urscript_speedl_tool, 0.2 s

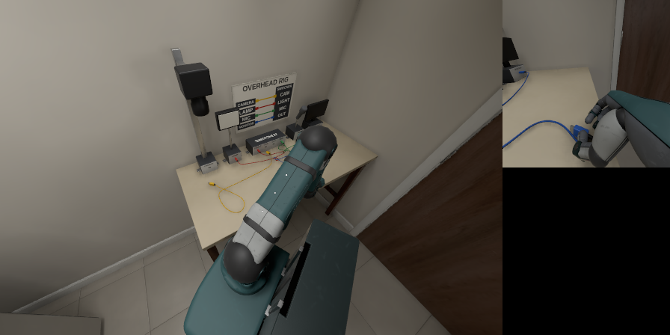R 342 750 606, -8 72 69, 99 0 12, 8, tips 18 31 107, 18 63 108, 6 43 74. Base. Head -59 47. Camera 1629, 0 73 69, 100 0 0

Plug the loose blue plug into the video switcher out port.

speedl(in_tool([-0.019, -0.001, 0.046, 0.02, 0.00, -0.02]), a=5)
rq_move(235)
set_thumb([0.000, 0.000, 0.000])
set_index([0.000, 0.000, 0.000])
set_middle([0.000, 0.000, 0.000])
set_base([0.000, 0.000, 0.00])
set_head([0.00, 0.00])
